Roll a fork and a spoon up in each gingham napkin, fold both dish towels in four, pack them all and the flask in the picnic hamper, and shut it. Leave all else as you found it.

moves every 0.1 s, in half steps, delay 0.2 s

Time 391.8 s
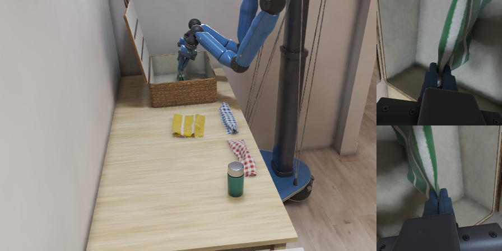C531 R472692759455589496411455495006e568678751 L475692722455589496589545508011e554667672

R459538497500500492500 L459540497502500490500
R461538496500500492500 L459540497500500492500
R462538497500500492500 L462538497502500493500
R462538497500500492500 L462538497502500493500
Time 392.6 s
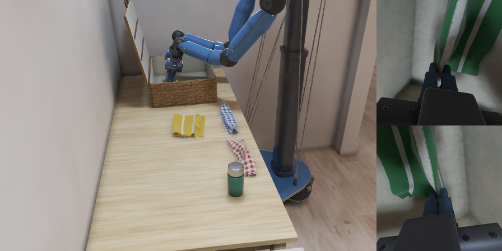C531 R455711758469595497405469495006e550674752 L457711721469595497595532509011e540659675

R468538497500500494500 L466538499502500496500
R473534497 L470532497502500496500
R479526498500500497500 L476526498
R485518498500500497500 L485518498500500497500
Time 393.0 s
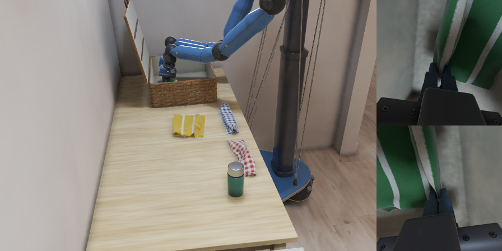C531 R446720757474597498404474495006e541671752 L449720720474596498596526509011e530650678

R490508498 L493508498
hold
hold
hold
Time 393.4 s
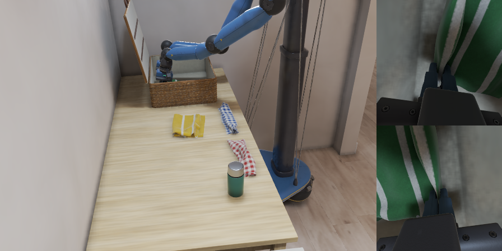C531 R442724757476597498403476495006e537669752 L445724720476597498597524509011e524642681

hold
hold
L500500503
R499500501
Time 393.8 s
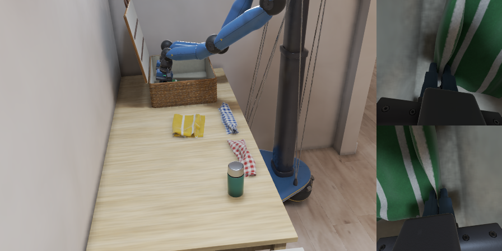C531 R443724757476597498403476495006e537669752 L445724720476597498597524509011e524642681

hold
L500500500
hold
hold
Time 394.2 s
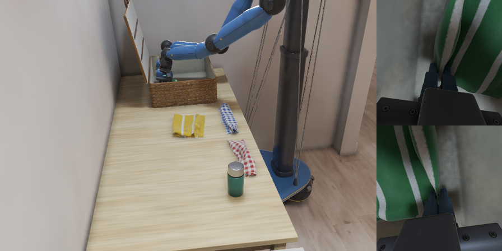C531 R442724757476597498403476495006e536669752 L445725720476597498597524509011e523642681

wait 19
R500500500500498500536 L500500500500500500535
hold
R500500500500500500500
hold
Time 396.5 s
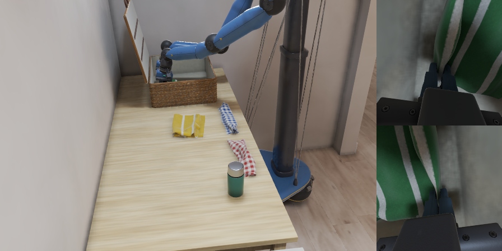C531 R442724757476597498403476494006e536669752 L445725720476597498597524509013e523641681

hold
hold
hold
hold
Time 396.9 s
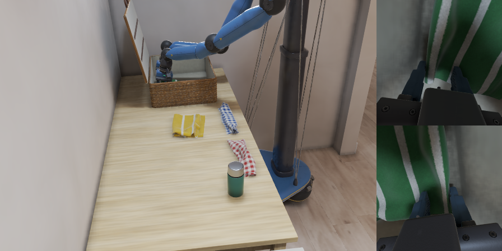C531 R442725757476597498403476495042e536669752 L445725720476597498597524509046e523641681

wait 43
R500496500 L501498499
R500494500 L500494500
R500492500 L500492500
R500492500 L499490501
R497492500 L499492499500502500500
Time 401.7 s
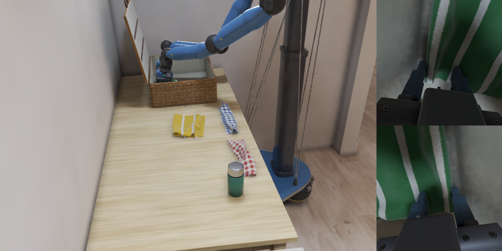C531 R442724757476597498403476495042e536669752 L445724720476597498597524509046e523642681

R497492500 L497492500
L500496500
hold
hold
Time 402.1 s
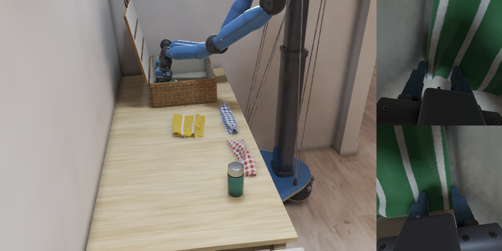C531 R442722757476597498403476495042e536669752 L445722720476597498597524508046e524643681

L500498500
hold
R503494500500500500508 L500494500500500500504
R508474500 L507476502500500503500
R514452501500500503500 L514454501
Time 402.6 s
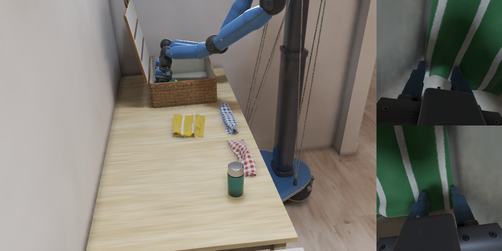C531 R442722757476597498403476495042e536669752 L445722720476597498597524508046e524643681

R518430499 L521432499500498503500
R521416497498500504500 L523414495500498506500
R524406491498500507500 L526406487498500507500
R528404483500500508500 L526402478497502508500
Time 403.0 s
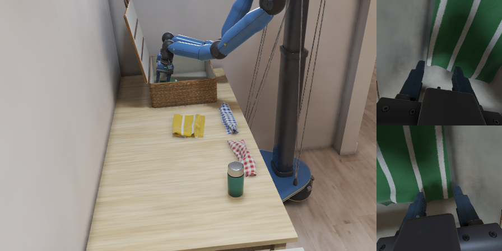C531 R445710757474596498404474495050e538670752 L448710720474596498596526509050e529649678

R528404471498502510500 L525402468498502510500
R529410460498502510500 L524410459498502510500
R523434451498502507500 L522436450497500508500
R518460446500502506500 L518462443498500507500
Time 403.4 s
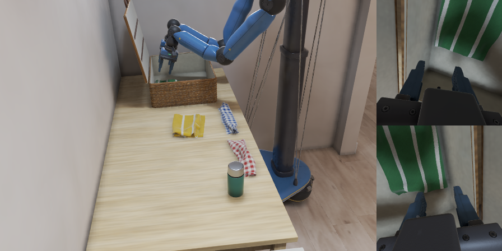C531 R451689752466594497406466496050e541671751 L453689715466594498594534507050e536657675

R515480437 L513484434
R514492427499500501500 L512496427499502501500
R513496417 L513500417
R515496410 L514500409
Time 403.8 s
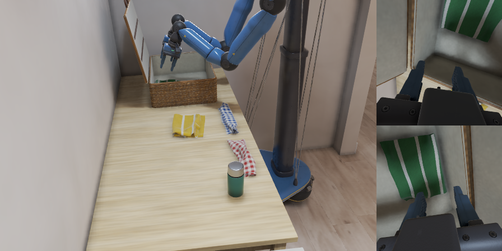C531 R455681739463593497407463497050e542672747 L457681702462593497592538507050e541662669

R517496403 L514500403499500499500
R515498399 L513500399
R516498396 L511500397497502500500
R516498396499502499500 L513500396
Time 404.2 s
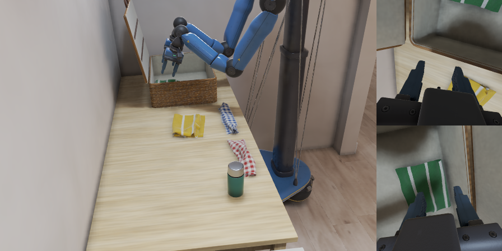C531 R458681719463593497407463497050e543672741 L460681681462593497592538506050e546667659

R517498397 L513500396
R515498399 L511500400
R515500404 L511500406500502500500
R515502410 L512502410499502499500
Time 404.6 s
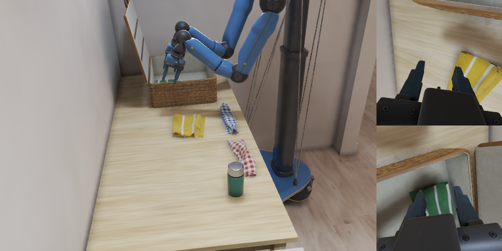C531 R462680696463593497407463498050e542670732 L463682658462593497593538504050e550671649

R516508414499500493500 L514512411499502490500
R516520414499502484500 L515524413499502484500
R516538414499502482500 L513542414501502483500
R518554416501502480500 L515558416501502480500
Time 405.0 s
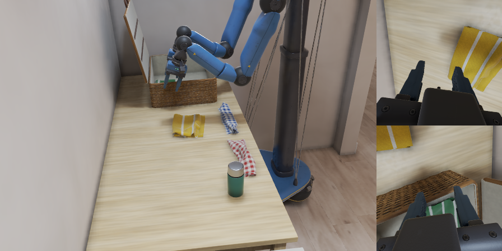C531 R465682676467594497406467499050e540666722 L466683638467594498594533503050e552672642

R517566421501502480500 L513570423501502480500
R515570434499502482500 L511574435499502482500
R510574455499502482500 L510574455499502482500
R507576472499502479500 L508572471501500480500
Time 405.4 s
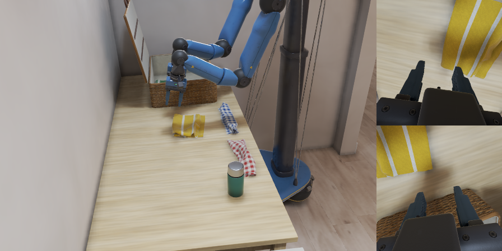C531 R469695658481598499402481500050e536660713 L468697620481598499598519501050e552671636

R505576485499500479500 L504568483501500480500
R503572492501500480500 L502560490501500480500
R502560496499500484500 L502550496501500483500
R500544500499500490500 L503536497500500489500
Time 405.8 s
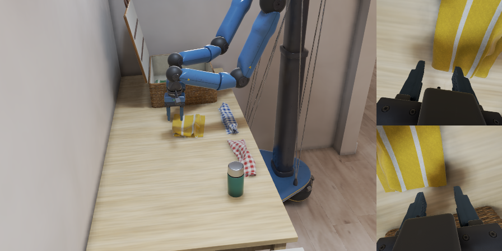C531 R471713652499600500400499501050e529652706 L470715614498600500600502500050e547669633

R501524501500500494500 L503518500
hold
hold
hold
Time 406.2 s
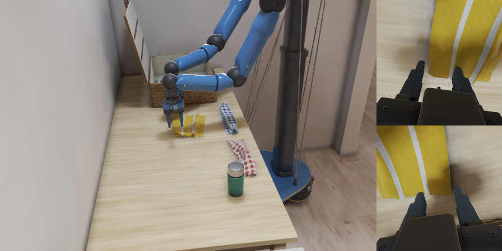C531 R471720651504600501400504501050e527649705 L470720614503600501600497500050e545668633

R499520499 L501520501500500497500
R496542498500502497500 L500542503500498494500
R496550498 L499550501
R496544498500502497500 L500544500500498497500
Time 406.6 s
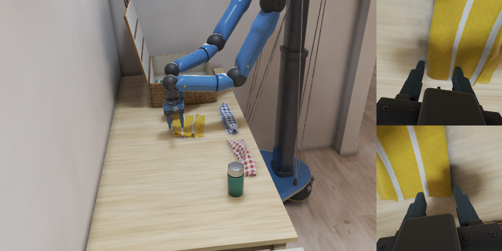C531 R471724651505600501400505502050e525647704 L470724614505600501600495501050e545668633

R499526499500502497500 L503526500
R500506500 L500506500499500499500
hold
hold
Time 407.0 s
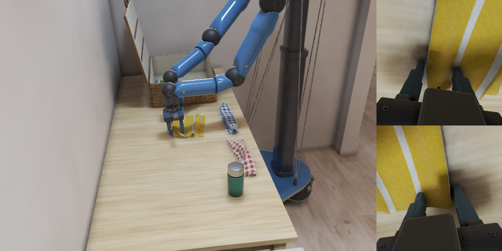C531 R470730651507600501400507503050e520640700 L470731614507600501600493502050e544668632

hold
hold
L501502499
R500504500 L503504500
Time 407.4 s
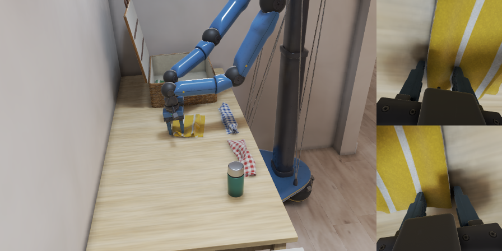C531 R470730651507600501400507503050e520640700 L470730614507600500600493502050e543667632

R500506500 L501506501
R500508500 L501508501
L500508500
R501508501
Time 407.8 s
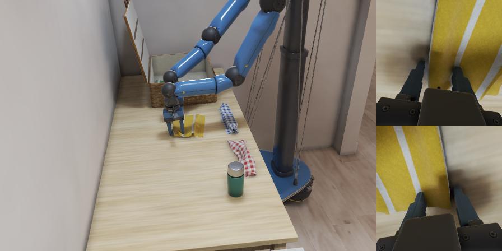C531 R470731651507600501400507503050e519638699 L470731614507600500600493502050e544667632

hold
hold
R500508500500500500497 L501508501501500499497
hold
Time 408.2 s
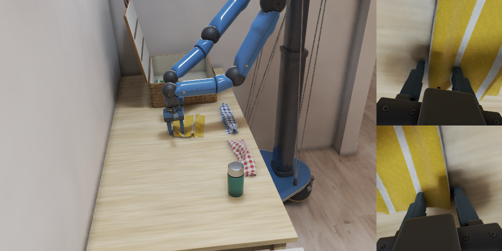C531 R470731651507600501400507503050e519637699 L470731614507600500600493502049e544667633

hold
hold
L501508501500500497497
R500508500500500500497
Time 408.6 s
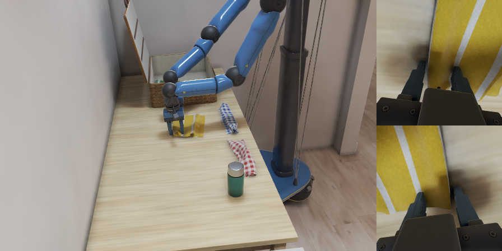C531 R470731651507600500400507503048e518636698 L470731614506600500600494502047e544667632

L503508500501500499497
R499508501499500501497
L503508500501500499497
R500506503501500501497
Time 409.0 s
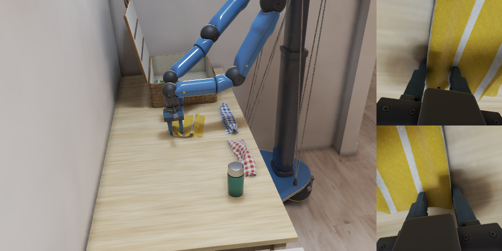C531 R470731651507600500400507503043e518635698 L470731614506600500600494502042e544667633

R499508501 L500508500500500497497
R499508501501500501497
R499508501 L501508499500500500497
R499510501500500500497
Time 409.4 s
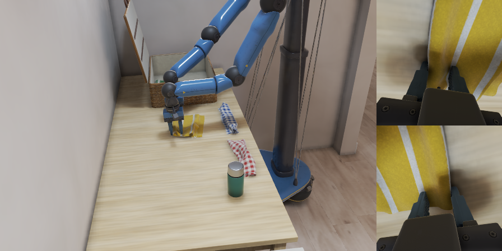C531 R470731651507600501400507503038e519637699 L470731614507600500600493502037e543667632

L500506500501500499497
R499508501499500501497
L499508499500500500497
R499508501501500501497
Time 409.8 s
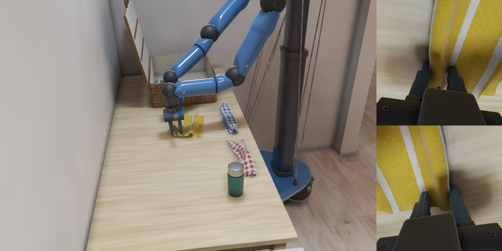C531 R470731651507600500400507503033e518634698 L470731614507600501600493502033e543667632

L500508500500500500497
R499508501500500500497
L499506499500500500497
R499510501501500501497
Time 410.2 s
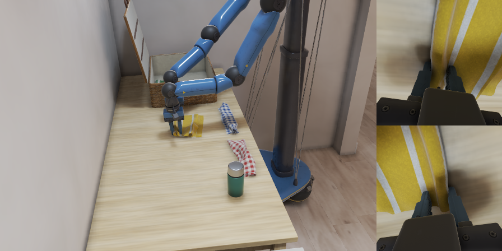C531 R470731651507600501400507503030e518636698 L471731614507600500600493502029e543667632

L499508499500500500497
R499508501
L497508500501500501497
R499510501499500501497
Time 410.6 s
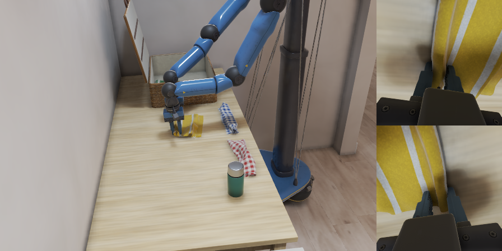C531 R470731651507600501400507503028e518635698 L471731614508600500600492502024e543667632

L499508499500500500497
R500510503500500500497
R500510503 L497506500500500500497
hold
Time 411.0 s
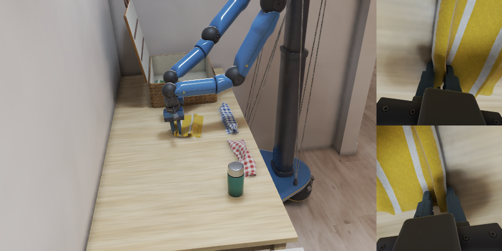C531 R470731651507600500400506503026e519637699 L471731614508600501600492502020e543667632

R501508501 L499508499500500503497
hold
R501508501500500500497 L499506499500500500497
hold
